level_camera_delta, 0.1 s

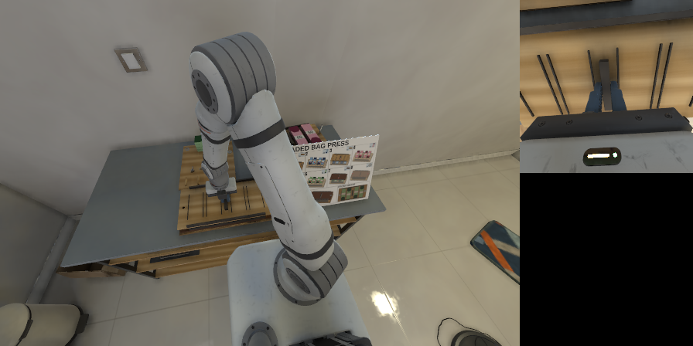R -147 686 372, 0 100 0, 98 0 18, 13. Base. Head -10 53. Camera 755, 0 80 60, 100 0 0

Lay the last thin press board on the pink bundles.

R499453506500500500487 B500500500
